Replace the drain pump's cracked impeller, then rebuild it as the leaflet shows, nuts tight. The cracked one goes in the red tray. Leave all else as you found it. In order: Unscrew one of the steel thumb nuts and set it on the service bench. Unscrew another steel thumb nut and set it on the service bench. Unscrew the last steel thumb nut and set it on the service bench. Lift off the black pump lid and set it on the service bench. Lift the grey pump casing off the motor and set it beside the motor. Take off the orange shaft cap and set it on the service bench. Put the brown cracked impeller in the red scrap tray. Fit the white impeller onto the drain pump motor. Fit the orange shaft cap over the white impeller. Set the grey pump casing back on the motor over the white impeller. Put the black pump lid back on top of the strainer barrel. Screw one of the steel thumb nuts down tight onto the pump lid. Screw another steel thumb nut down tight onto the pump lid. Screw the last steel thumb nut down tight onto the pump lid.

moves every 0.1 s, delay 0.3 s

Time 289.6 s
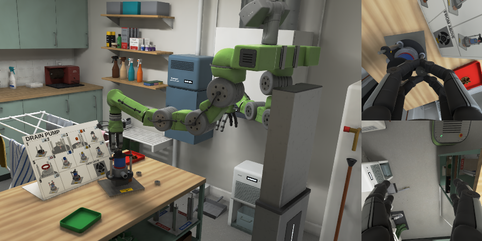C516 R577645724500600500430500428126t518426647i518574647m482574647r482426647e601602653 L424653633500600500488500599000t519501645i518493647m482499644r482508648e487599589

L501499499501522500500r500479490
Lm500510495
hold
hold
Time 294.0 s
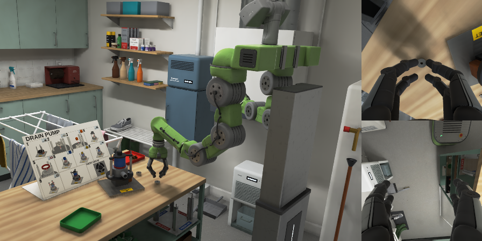C516 R577645724500600500430500428126t518426647i518574647m482574647r482426647e601602653 L478685628500600499401500486014t518515646i518485646m482485647r482515646e527632569

hold
L500500499
hold
hold
hold
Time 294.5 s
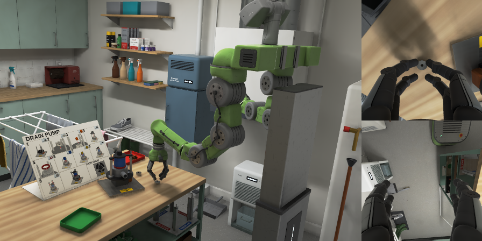C516 R577645724500600500430500428126t518426647i518574647m482574647r482426647e601602653 L478686628500600500402500483014t518515646i518485646m482485647r482515646e527632569

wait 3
L500500499
hold
hold
L500499499
L500500499
L500508499
L501516498
L501516498500499500500
L500512499
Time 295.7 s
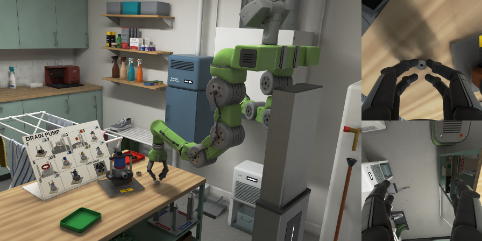C516 R577645724500600500430500428126t518426647i518574647m482574647r482426647e601602653 L478688628500600500402500483014t518515646i518485646m482485647r482515646e527633569

hold
L501502499
hold
hold
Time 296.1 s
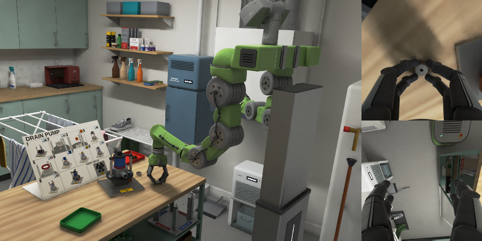C516 R577645724500600500430500428126t518426647i518574647m482574647r482426647e601602653 L478693628500600500402500482014t518515646i518485646m482485647r482515646e527634569

Lt500498500i500502500m500503500r500498500
Lt500496500i500504500m500505500r500496500
Lt500496500m500505500r500495500
Lt500496500i500504500m500505500r500495500
Lt500496500i500504500m500505500r500495500
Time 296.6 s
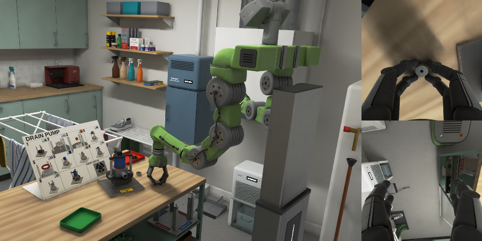C516 R577645724500600500430500428126t518426647i518574647m482574647r482426647e601602653 L478693628500600500402500482011t518513646i518487646m482487647r482514646e527634569

Lt500496500i500504500m500505500r500495500
Lt500495500i500504500m500505500r500495500
Lt500495500i500504500
Lt500498499i500503499m500505498r500496498
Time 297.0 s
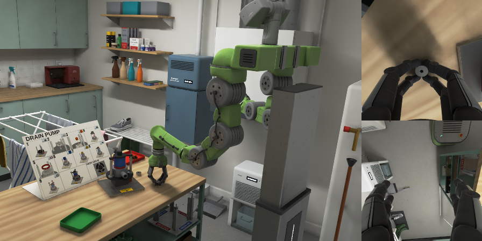C516 R577645724500600500430500428126t518426647i518574647m482574647r482426647e601602653 L478693628500600500402500482001t518508647i518491646m482492647r482508647e527634569

Lt500493497i500510496m500512495r500489495
Lt500489494i500517492m500518491r500483491
Lt500488494i500518491m500519490r500481491
L500498499m500515492
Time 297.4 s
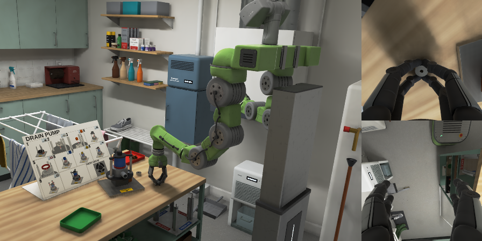C516 R577645724500600500430500428126t518426647i518574647m482574647r482426647e601602653 L478693628500600500402500482000t518507647i518493647m482494647r482507647e527634569

L500492499500497500500i500513493
L500484499500492500500r500485492
L499473498500479500500
L498462498500466500500
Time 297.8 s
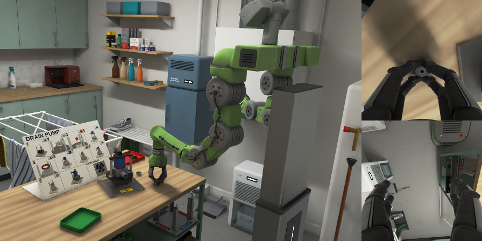C516 R577645724500600500430500428126t518426647i518574647m482574647r482426647e601602653 L478691628500600500402500479000t519503645i518497645m482497646r482503646e527634569

L496455498500457500500
L494452497500452500500
L490451496500450500500e489478509
L486451496500450499500e487468509
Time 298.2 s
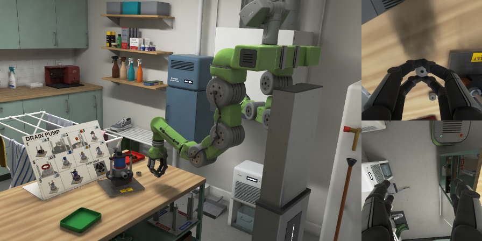C516 R577645724500600500430500428126t518426647i518574647m482574647r482426647e601602653 L477677628500600500420500440000t520503645i518497645m482498646r482503646e526631570

L480454493499450499500e486462508
L475459490499451499500e484461506
L468465488500451500500e481463505
L462472487500451500500e478468505
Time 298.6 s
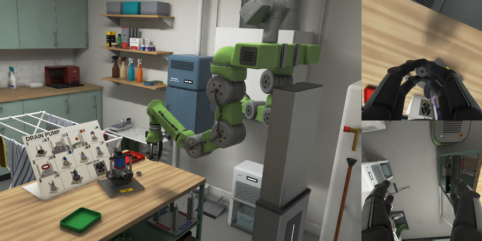C516 R577645724500600500430500428126t518426647i518574647m482574647r482426647e601601653 L469655625500600500492500400000t520503645i518497645m482497646r482503646e521619573

L457482485500451500500e475473505
L454491484500451501500e471484505
Re499500501 L453497484500451501500e468495505
L453499484500451501500
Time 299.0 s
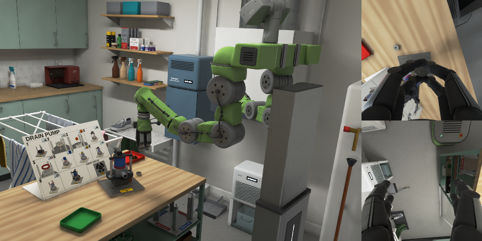C516 R577645724500600500430500428126t518426647i518574647m482574647r482426647e601601653 L455645621501600500553500415000t520503645i518497645m482498646r482503646e512605575

L454500484500451501500
L457501484500454501500
L466503487500463501500
L476504491500473502500
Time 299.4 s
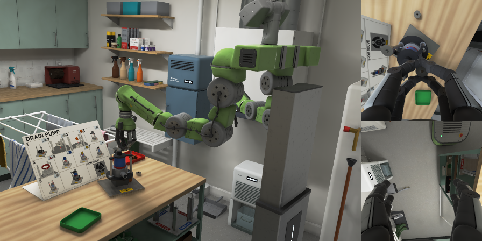C516 R577645724500600500430500428126t518426647i518574647m482574647r482426647e601601653 L434644615501600500596499473000t520503645i518497645m482497646r482503646e498603577

L488503495500486502500
hold
hold
hold
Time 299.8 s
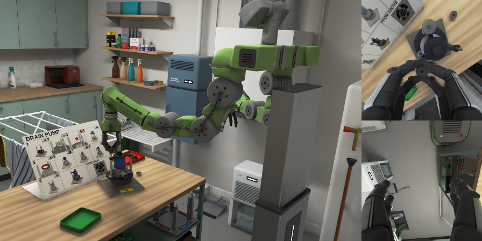C516 R577645724500600500430500428126t518426647i518574647m482574647r482426647e601601653 L422646611501600500599499515000t520503645i518497645m482498646r482503646e489604578

L502500500500500500500
hold
hold
hold
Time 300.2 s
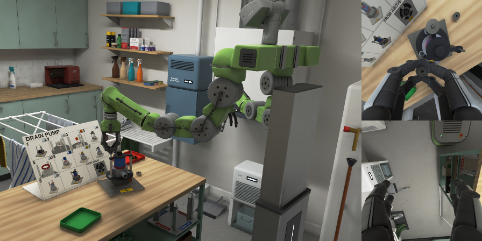C516 R577645724500600500430500428126t518426647i518574647m482574647r482426647e601601653 L423646611500600500599500515000t520503645i518497645m482498646r482503646e489604578

L501499499
L501500499
L501502499
L501504499
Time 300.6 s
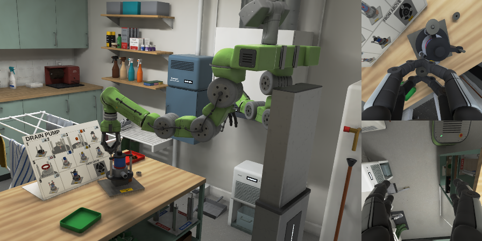C516 R577645724500600500430500428126t518426647i518574647m482574647r482426647e601601653 L423646611500600500599500515000t520503645i518497645m482498646r482503646e489604578

L501505499
L501505499
L501505499
L501506499
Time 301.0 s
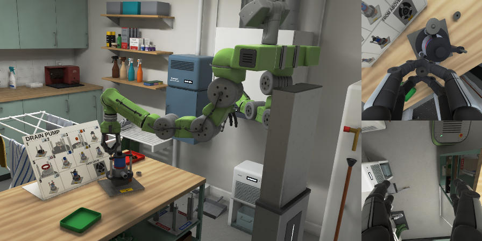C516 R577645724500600500430500428126t518426647i518574647m482574647r482426647e601601653 L423648611500600500599500515000t520503645i518497645m482498646r482504646e489605578

L501507499
L502506499500504500500
L502503499500523500500
L501501499500543500500e502492499
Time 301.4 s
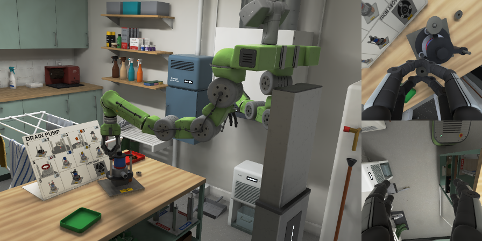C516 R577645724500600500430500428126t518426647i518574647m482574647r482426647e601601653 L423652611500600500599500514000t520503645i518497645m482498646r482504646e490607577

L501500499501553500500
L501500499501555500500
L501500499500556500500
L501500499500556500500
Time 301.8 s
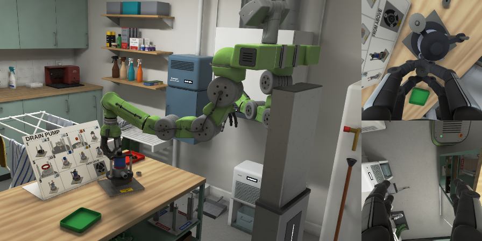C516 R577645724500600500430500428126t518426647i518574647m482574647r482426647e601600653 L423652611500600500588500453000t520502645i518496645m482498645r482504646e490605577

L501500498500555500500e501489500
L501500498500555500500
L501500498500555500500
L501500498500555500500
